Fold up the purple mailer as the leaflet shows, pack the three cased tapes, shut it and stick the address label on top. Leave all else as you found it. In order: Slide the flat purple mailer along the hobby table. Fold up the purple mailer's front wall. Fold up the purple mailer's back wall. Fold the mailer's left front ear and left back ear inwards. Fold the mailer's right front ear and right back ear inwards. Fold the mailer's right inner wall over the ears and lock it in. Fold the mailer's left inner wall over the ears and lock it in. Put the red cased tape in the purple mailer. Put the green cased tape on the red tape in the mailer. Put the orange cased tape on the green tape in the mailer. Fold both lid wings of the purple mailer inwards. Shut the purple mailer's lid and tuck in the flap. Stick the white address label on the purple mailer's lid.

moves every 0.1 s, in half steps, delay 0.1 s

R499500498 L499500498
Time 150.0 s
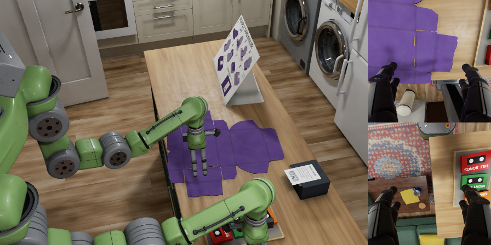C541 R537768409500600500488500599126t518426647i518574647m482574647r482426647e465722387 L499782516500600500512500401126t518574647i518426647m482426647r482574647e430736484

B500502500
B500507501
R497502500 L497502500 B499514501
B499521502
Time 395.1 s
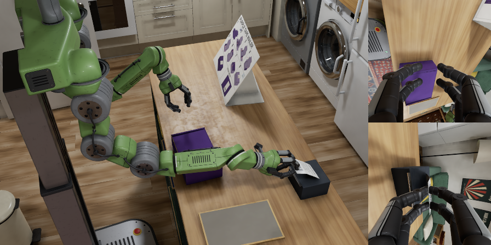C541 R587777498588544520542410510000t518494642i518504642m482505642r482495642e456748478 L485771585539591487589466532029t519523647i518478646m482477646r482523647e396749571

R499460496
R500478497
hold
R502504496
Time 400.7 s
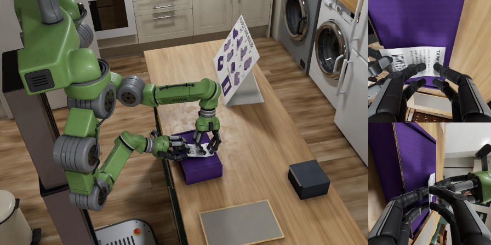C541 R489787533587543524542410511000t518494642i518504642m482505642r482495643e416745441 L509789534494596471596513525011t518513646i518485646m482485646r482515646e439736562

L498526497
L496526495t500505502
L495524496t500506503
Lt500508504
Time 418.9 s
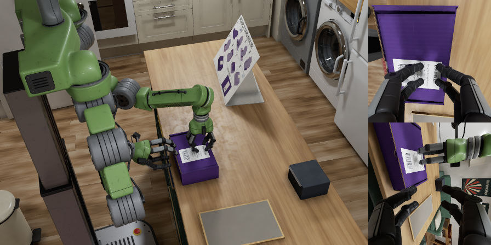C541 R475768508587544523544410502049t518467647i518533647m482533647r482467647e449733418 L503789540496600499597504523023t518520647i518480647m482480647r482520647e434736558

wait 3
L498502494
L481498482502500499500
L465496474
L469500476500500497500
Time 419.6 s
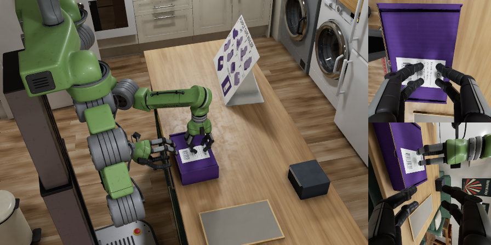C541 R475768508587544523545410502049t518467647i518533647m482533647r482467647e449733418 L500788538496600499597504523023t518520647i518480647m482480647r482520647e432736558

L481508484
L493516490
L501520494
L502522496
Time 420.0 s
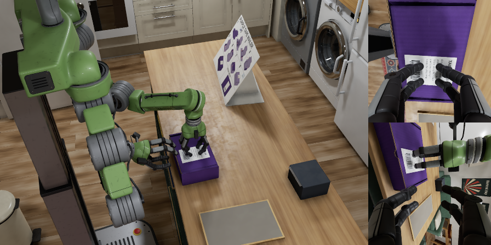C541 R475768508587544523544410502049t518467647i518533647m482533647r482467647e449733418 L496790535497600499597503524023t518520647i518480647m482480647r482520647e428738557

L500518497
L498518497t500502501
hold
L498510497t500503501
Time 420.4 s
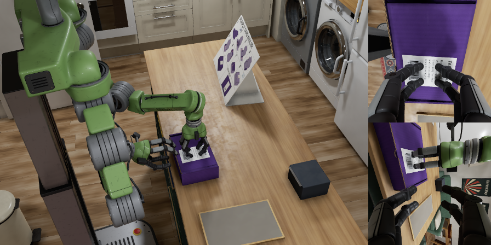C541 R474768508587544523544410502049t518467647i518533647m482533647r482467647e449733418 L497791535499600499597501524022t518518646i518480647m482480647r482519646e428738557

L498502497r500502501
L496494495t500503501
L492488493
L478488484t501500500r500499500
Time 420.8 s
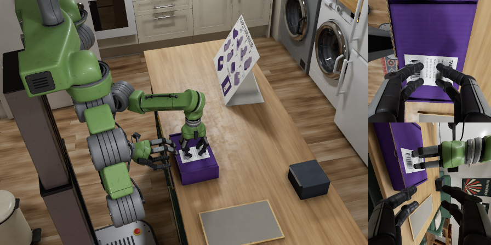C541 R475769508587544523545410502049t518467647i518533647m482533647r482467647e449733418 L496789535498600499597502524025t518521647i518480647m482480647r482521647e428738557

L468496477t500499500
L472502479
L485510486
L494516492
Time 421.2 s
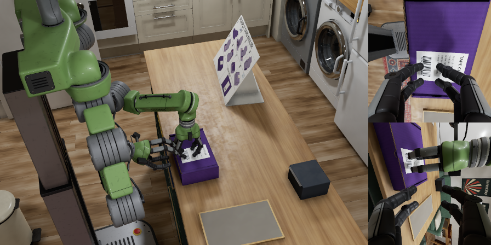C541 R474768508587544523544410502049t518467647i518533647m482533647r482467647e449733418 L490788531498600499597502524024t518520647i518480647m482480647r482520647e424738557

L501520494
L502522496
L500520497
L498520497t500501500r500501500
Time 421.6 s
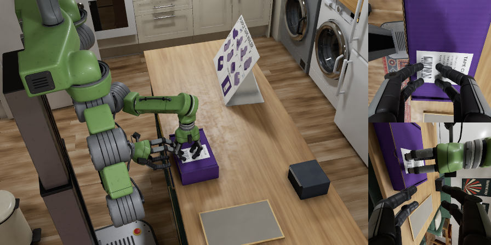C541 R475768508587544523544410502049t518467647i518533647m482533647r482467647e449733418 L490791531498600499597502524022t518519646i518480647m482480647r482518646e423739557

L498518497
L498510497t500502501r500502501
L499502498r500502501
L498494501
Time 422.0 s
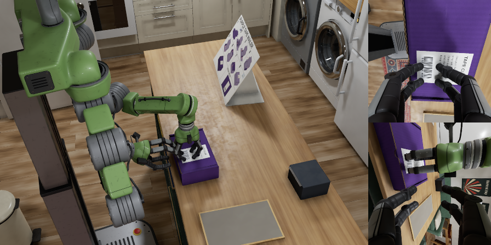C541 R474768508587544523544410502049t518467647i518533647m482533647r482467647e449733418 L490791531498600499597502524024t518520646i518480647m482480647r482520646e423739557

L499488506
L497492512
L493502520t500499500r500499500
L496510518
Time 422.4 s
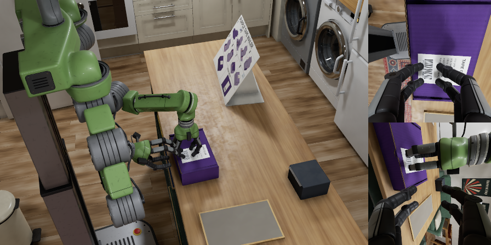C541 R475768508587544523544410502049t518467647i518533647m482533647r482467647e449733418 L489789534498600499597503524024t518521647i518480647m482480647r482520647e421739559

L499518508
L501520502
L502518499
L500518497r500501500
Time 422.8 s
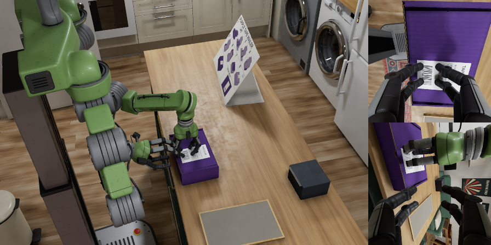C541 R474768508587544523544410501049t518467647i518533647m482533647r482467647e449733418 L489791536498600499597502524022t518518646i518480647m482480647r482518646e421740559

L498516497t500503501r500503501
L498510497
L498500497
L500492497t500503501r500503501
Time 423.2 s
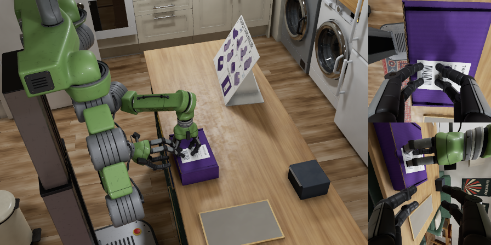C541 R475768508587544523544410502049t518467647i518533647m482533647r482467647e449733418 L489791536498600499597502523023t518520646i518480647m482480647r482520647e421740559

L500484497
L500488497t500499500r500500499
Lt500499500r500499500
Lr500499500
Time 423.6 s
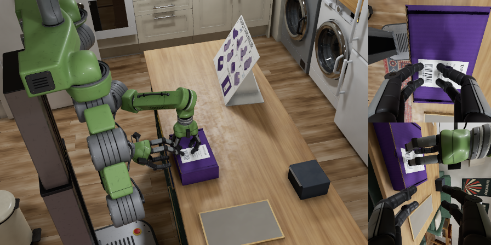C541 R475768508587544523544410502049t518467647i518533647m482533647r482467647e449733418 L489788536497600499597503524024t518520647i518480647m482480647r482521646e421738559

hold
L502500496
L500480500
L499458508t500502500i500497500m500497500r500502500
L496446535497500492500t500504500i500496500m500496500r500503500
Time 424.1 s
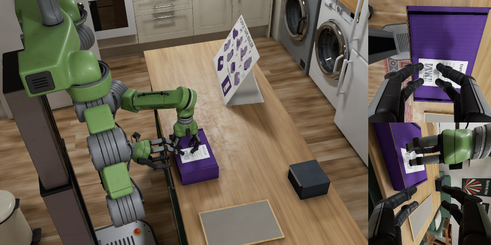C541 R475768508587544523545410502049t518467647i518533647m482533647r482467647e449733418 L489786536497600499597503523024t518520647i518480647m482480647r482520647e421737559

L493442560492502486500t500502500i500498500m500498500r500502500
L489450581488502481500t500506500i500494500m500493500r500507500
L489462591486502478500t500502500i500498500m500498500r500503500
L488466594485502476500t500507500i500493500m500493500r500507500
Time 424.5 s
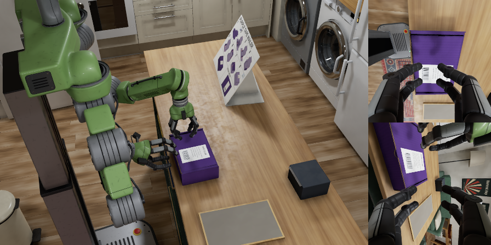C541 R475768508587544523544410502049t518467647i518533647m482533647r482467647e449733418 L487774548507600493597495523031t518524647i518476647m482477647r482523647e413736565

Re486530528 L490468590486502478500t500502500i500498500m500498500r500502500e444522529
L491476572490502483500t500506500i500493500m500493500r500507500
L494484552493500488500t500507500i500493500m500492500r500507500
L499492526i500493500m500493500
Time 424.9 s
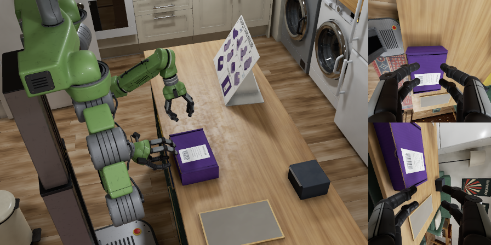C541 R474768508587544523544410502049t518467647i518533647m482533647r482467647e449733418 L485767567523596482596481523042t518529647i518471647m482471647r482529647e403740571

L499500506500500500500
hold
hold
hold
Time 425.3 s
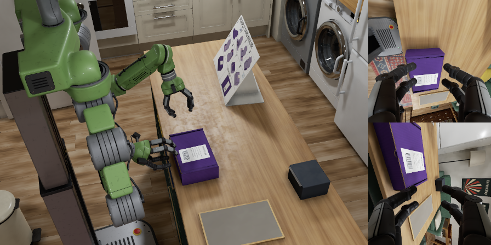C541 R475768508587544523544410501049t518467647i518533647m482533647r482467647e449733418 L485766571526595480595479523055t518536647i518465647m482465647r482535647e402740571

hold
hold
L502502496
hold
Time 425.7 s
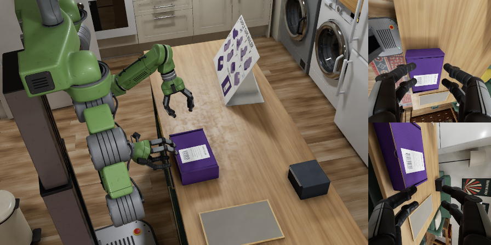C541 R475768508587544523544410502049t518467647i518533647m482533647r482467647e449733418 L485766571525595480595479523055t518536647i518465647m482465647r482535647e402740571

hold
hold
hold
hold
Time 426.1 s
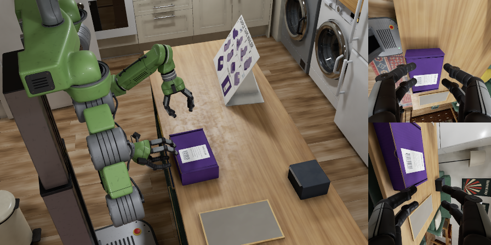C541 R475768508587544523544410502049t518467647i518533647m482533647r482467647e449733418 L485766571525595480595479523055t518536647i518465647m482465647r482535647e402740571

done
